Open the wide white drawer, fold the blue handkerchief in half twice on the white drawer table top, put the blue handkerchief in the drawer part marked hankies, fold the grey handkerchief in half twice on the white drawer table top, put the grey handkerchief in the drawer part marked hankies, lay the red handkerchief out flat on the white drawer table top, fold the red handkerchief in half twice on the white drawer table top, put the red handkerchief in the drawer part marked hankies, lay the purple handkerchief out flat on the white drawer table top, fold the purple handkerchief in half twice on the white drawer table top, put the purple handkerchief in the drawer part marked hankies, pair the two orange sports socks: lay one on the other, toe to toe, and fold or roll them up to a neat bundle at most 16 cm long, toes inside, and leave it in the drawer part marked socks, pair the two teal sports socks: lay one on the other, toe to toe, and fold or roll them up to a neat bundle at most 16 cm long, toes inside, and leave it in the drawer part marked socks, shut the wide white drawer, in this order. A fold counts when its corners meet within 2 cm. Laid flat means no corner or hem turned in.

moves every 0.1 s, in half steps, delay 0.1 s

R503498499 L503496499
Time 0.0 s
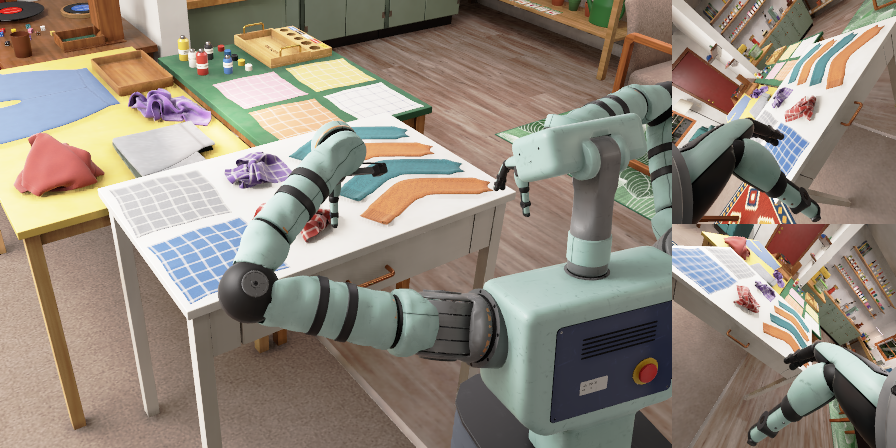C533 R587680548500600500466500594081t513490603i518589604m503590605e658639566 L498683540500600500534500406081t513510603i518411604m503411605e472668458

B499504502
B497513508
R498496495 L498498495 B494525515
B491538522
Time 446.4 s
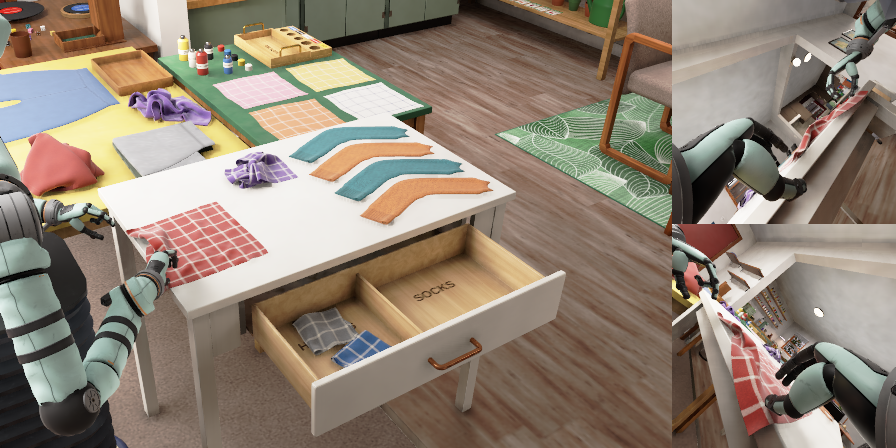C533 R411746572513576563516435575022t513522604i517556605m503557605e395725452 L363750618577564496436577503026t512487604i513434606m505464562e248713606

Rt500491501 L483500498t501500500
hold
hold
hold
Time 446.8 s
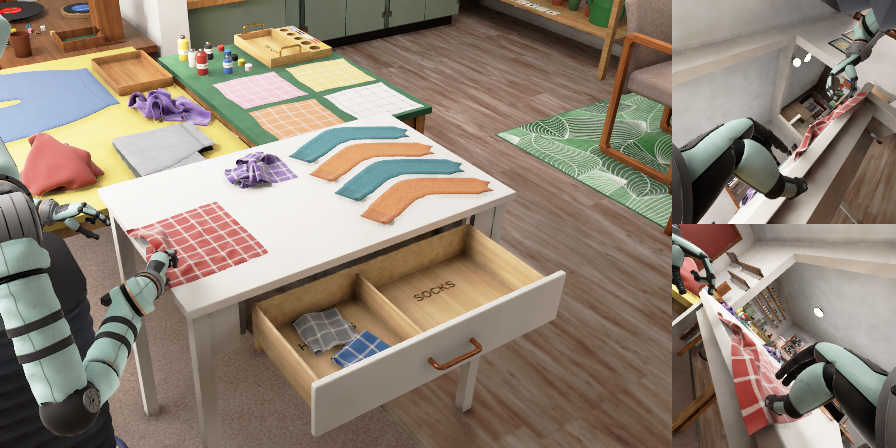C533 R411746572513576563516435575022t513522604i517556605m503557605e395725452 L361750618577564496436577504026t513487604i513434606m505464562e246711605

L498478499500500509500
L498456499501500516500
L499450497500500518500
L499454497501500516500
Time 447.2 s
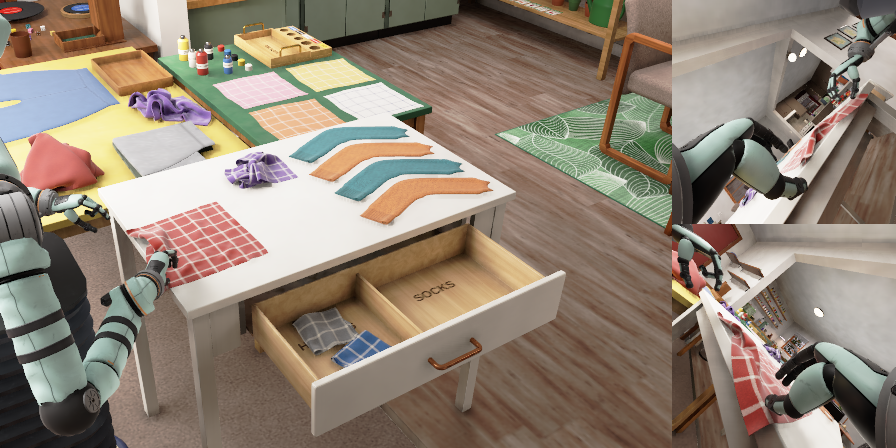C533 R411746572513576563516435575022t513522604i517556605m503557605e395725452 L361742618570571496429570504026t513487604i513434606m505464562e243704613

Rt501492501 L499470497500500509500
hold
L497500496500500500500
hold
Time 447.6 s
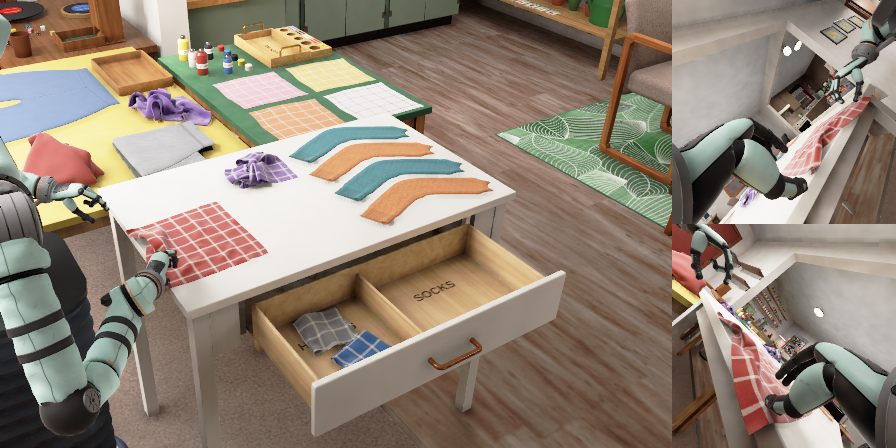C533 R411747572513576563516435575022t513522604i517556605m503557605e395725452 L361738618567574496426567504026t513487604i513434606m505464562e243700618

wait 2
Lt500502500i500496500m500500504
Lt500509501i501489501m500498517
Lt500517500i504483500m499481535
Lt500520499i505484499m498454538
Rt500493502 Lt500515498i504487498m499455525
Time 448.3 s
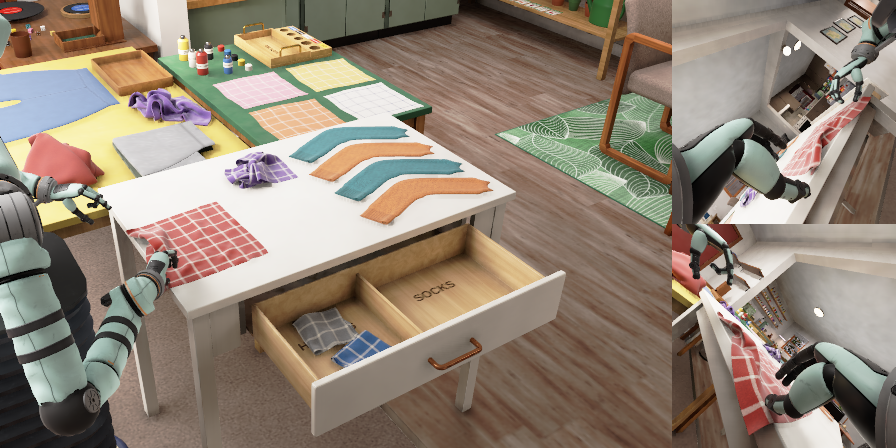C533 R411747572513576563516435575022t513522604i517556605m503557605e395725452 L361738618567574496426567504040t513495605i514424607m505461581e243700618

Lm500465508
Lm500483500
hold
hold
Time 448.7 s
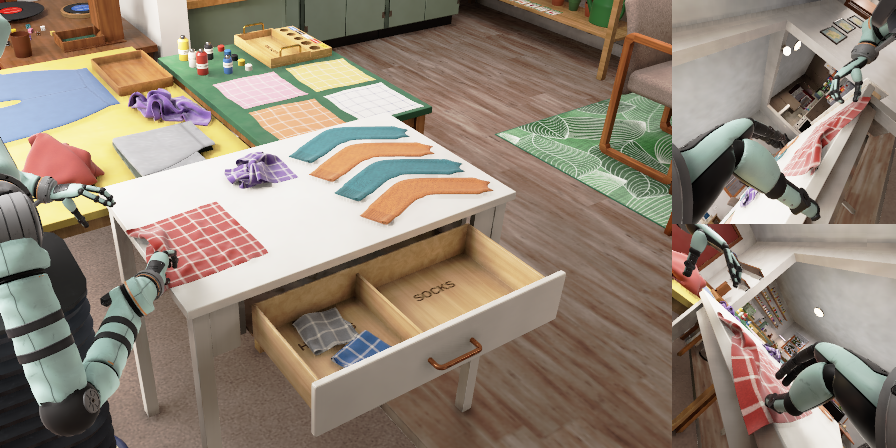C533 R411746572513576563516435575021t513523605i517556605m503557605e395725452 L361738618567574496426567504081t512510603i518413605m503413606e243700618

L504498500t500494501i500503500m500502499
Rt500491500 L513492500t500488501i500508500m500508499
L521486502501500503500t500485501i500511500m500512500
L526484502t500488500m500513500
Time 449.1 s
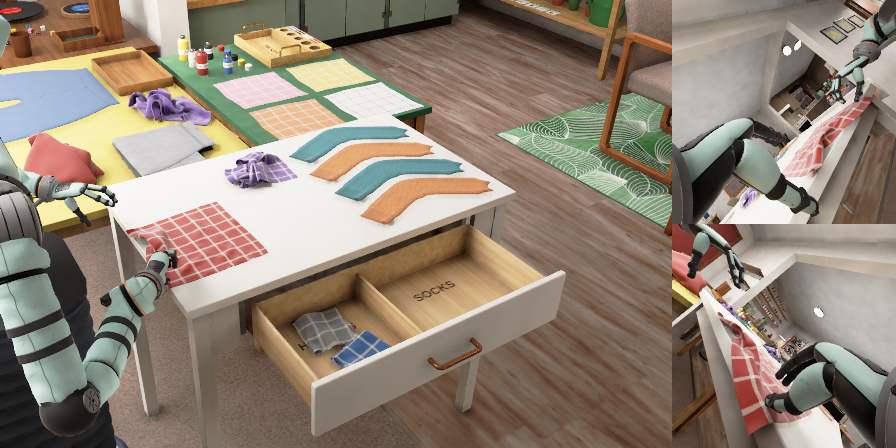C533 R411746572513576563516436575021t513523605i517556605m503557605e395725452 L362737618567574496426567504077t513504604i517417606m503414605e244700619

L529486501t500489500i500509500m500513501
L528488503t500487500i500512500m500512500
L526490502499500502500t500487500i500512500m500512500
L526492502t500489500i500511500m500512500
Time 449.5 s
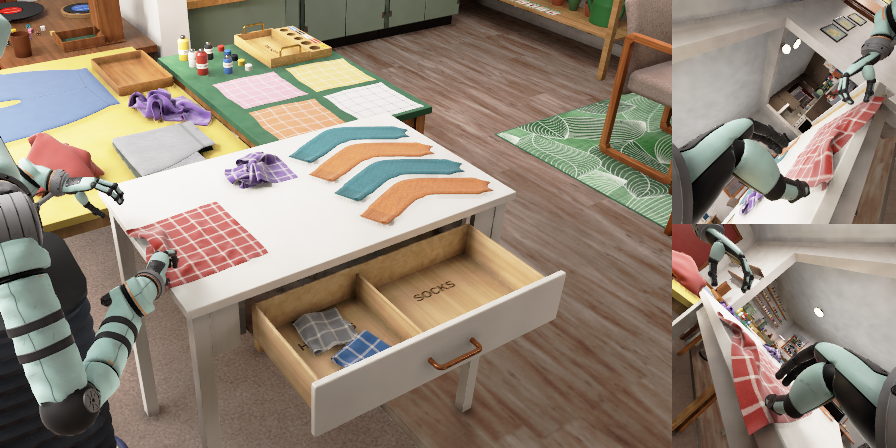C533 R411747572513576563516436575022t513522604i517556605m503557605e395725452 L369734619566575497425566504047t513489605i517430606m503430605e249701627

L528494503t500500499i500501500m500501500
L527494504502498501500t501495499i500505499m500502499
L525496504t500497500i500505500m500504500
L525500504499500502500t500496499i500505499m500503499
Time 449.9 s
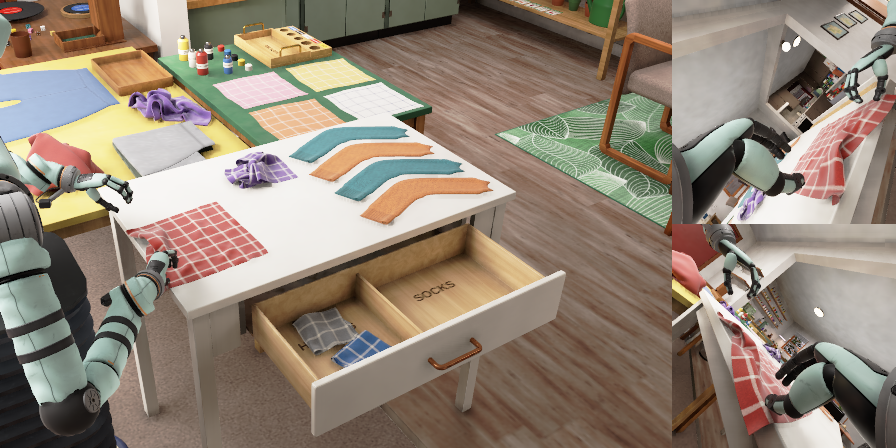C533 R411747572513576563516435575022t513522604i517556605m503557605e394725452 L376732620565576497424565503031t513481604i517438605m503437605e256703632

L524502505499500502500t500491498i500507498m500505499
L524502505t500502500i501500500m500500501
L524504505t500497500i500502500m500501500
Rt500492501 L524508505t500503501i500498501m500501500
